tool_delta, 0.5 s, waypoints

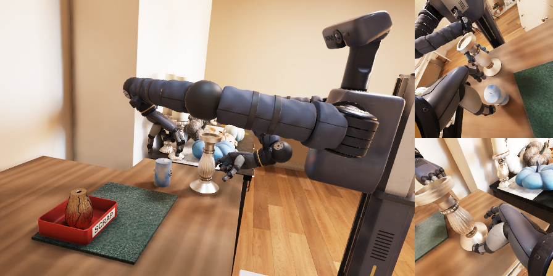R 79 339 817, -72 59 -38, -47 1 88, 51, tips 15 2 124, 15 92 125, 6 44 74, -10 40 66, -21 39 60. L -113 278 803, 0 100 0, -99 0 -10, 72, tips 15 -3 124, 24 -90 125, 6 -91 125, -10 -41 66, -22 -39 60. Camera 397, 3 26 97, 99 -11 0

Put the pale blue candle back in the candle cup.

R500500500500501500501t500500500i501501500m500500500r500501499l500500500 L500499541500500501493t500497500i500502500m500503500r500500499l501500499
